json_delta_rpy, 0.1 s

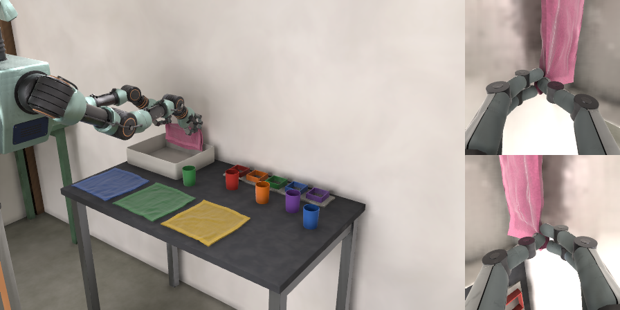R 826 -95 156, 72 14 -68, 69 0 73, 0, tips 0 -5 143, 12 5 148, -12 11 143. L 825 87 156, 72 -14 -68, -69 0 -72, 0, tips 0 2 144, 12 -7 148, -12 -13 143. Base. Camera -639 -1422 844, 73 56 -38, 61 -79 -1

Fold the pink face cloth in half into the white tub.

{"right": {"position": {"x": 2.4, "y": -0.1, "z": -7.1}, "rotation": {"roll": 0.1, "pitch": -1.6, "yaw": 0.0}}, "left": {"position": {"x": 2.5, "y": -0.4, "z": -7.2}, "rotation": {"roll": 0.1, "pitch": -1.5, "yaw": -0.1}}}
